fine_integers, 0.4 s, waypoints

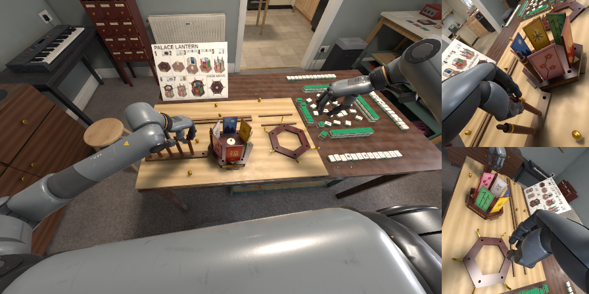R 452 -443 267, 1 0 -100, 57 82 1, 11, tips 17 33 123, 25 60 125, 6 60 124, -13 40 67. L 484 72 159, 1 -1 -100, -71 71 -1, 11, tips 17 -33 123, 25 -59 124, 6 -62 124, -13 -40 67. Base. Head -8 58. Camera 119 -10 647, 53 -8 -84, -14 -99 0
45190,-44256,26726,9280,29872,68,1085,1674,3295,12349,2470,6040,12509,560,6020,12424,-1308,4004,6679,48442,7164,15879,-11984,29006,-106,1064,1701,-3336,12324,2463,-5944,12437,560,-6155,12443,-1311,-4020,6651,0,0,0,-1451,10057

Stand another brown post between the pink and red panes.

45197,-44258,26722,9280,29872,69,1034,1684,3308,12350,2427,5984,12497,560,5963,12424,-1324,3983,6690,48434,7150,15772,-11979,29002,-108,0,1803,-4600,11958,2450,-5361,12303,560,-5538,12233,-1310,-4020,6401,0,0,5,-1451,10057
